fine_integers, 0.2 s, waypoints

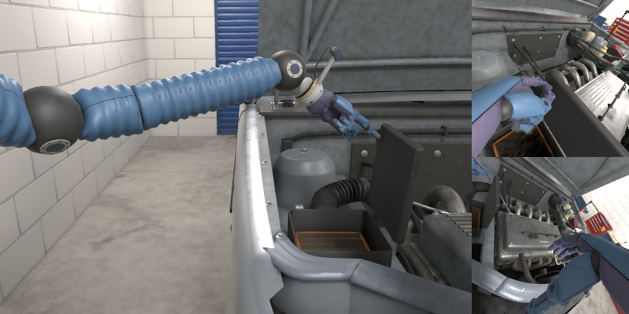R 819 -270 1181, 0 0 -100, 100 0 0, 116, tips 15 -27 139, 23 111 142, 6 111 142, -11 111 137. L 1064 124 1000, 16 -79 -59, -87 -39 30, 0, tips 35 -90 107, 30 -118 142, 5 -31 68, -8 -28 61. Camera 211 -356 1232, 66 70 -28, 73 -69 -1
81912,-26959,118092,-22213,-22192,34,11620,1503,-2702,13872,2305,11070,14224,606,11095,14215,-1055,11149,13747,106417,12353,99989,20289,-11044,7503,0,3458,-8951,10698,2966,-11803,14170,543,-3092,6777,-843,-2823,6116

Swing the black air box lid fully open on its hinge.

81915,-26973,118085,-22221,-22201,21,11620,1502,-2701,13873,2305,11069,14224,606,11094,14215,-1056,11148,13747,108251,10474,99858,20397,-11067,7576,0,3506,-9035,10636,3093,-11796,14166,544,-3094,6763,-844,-2825,6112
